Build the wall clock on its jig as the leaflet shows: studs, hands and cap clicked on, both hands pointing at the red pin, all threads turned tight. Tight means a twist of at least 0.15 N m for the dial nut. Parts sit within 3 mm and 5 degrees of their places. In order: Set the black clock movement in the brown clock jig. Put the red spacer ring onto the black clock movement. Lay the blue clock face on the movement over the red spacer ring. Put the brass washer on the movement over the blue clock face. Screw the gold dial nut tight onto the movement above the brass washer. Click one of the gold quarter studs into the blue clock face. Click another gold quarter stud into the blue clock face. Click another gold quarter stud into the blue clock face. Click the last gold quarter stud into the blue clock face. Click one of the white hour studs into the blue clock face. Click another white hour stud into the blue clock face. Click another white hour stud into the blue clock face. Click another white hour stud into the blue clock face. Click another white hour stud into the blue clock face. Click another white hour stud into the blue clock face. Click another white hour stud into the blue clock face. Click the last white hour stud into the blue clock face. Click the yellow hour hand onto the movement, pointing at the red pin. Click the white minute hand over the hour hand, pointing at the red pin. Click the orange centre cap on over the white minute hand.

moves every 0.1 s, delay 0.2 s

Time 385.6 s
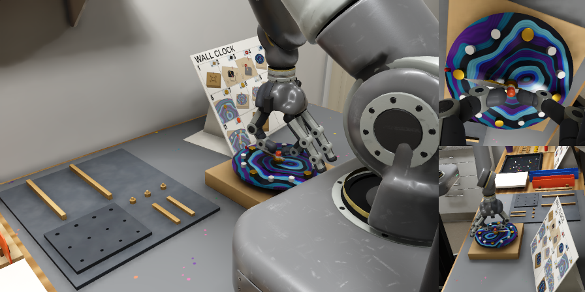C526 R534607462503600498582496443013t500480658i530617663m500517660r470617663e499471397

R500469500r500503497
R500459500i500502498
R500453500r500501499
R500455500t500492500m500509500r500503497
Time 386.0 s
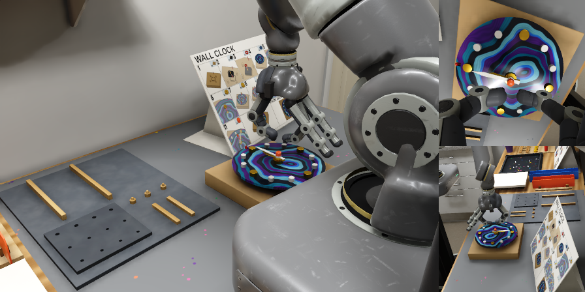C526 R533596462503600498582497443013t500480658i530623658m500517660r470623659e500467393

R501464500t500483501i500503497m500517500r500503497
R500474500t500483502i500503497m500517502r500504496
R500483501r500503497
R500490500r500503497
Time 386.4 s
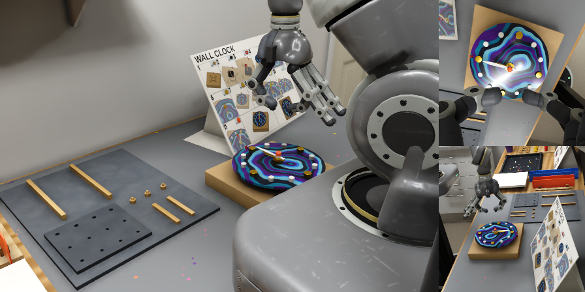C526 R534579462503600499582497443034t500471658i530622659m500528660r470620661e504459384

R500495500t500498500
Rr500503497
R500499500r500503497
Rr500503497
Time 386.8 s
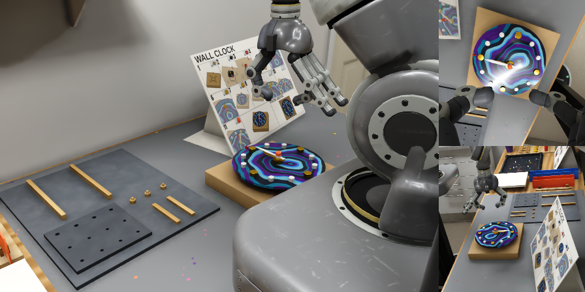C526 R534575462503600498582497443049t500463659i530622659m500535662r470619662e505457381

R500500500r500503497
hold
hold
hold
hold
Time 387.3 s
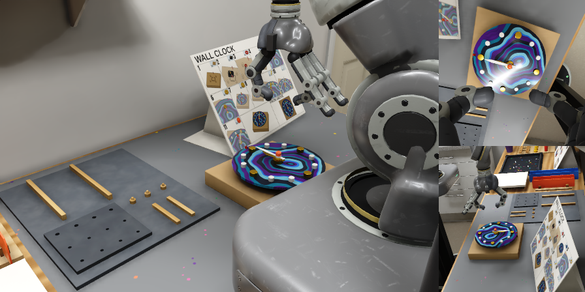C526 R534574462503600498582496443049t500463659i530622659m500535662r470616664e505457381

hold
hold
hold
hold
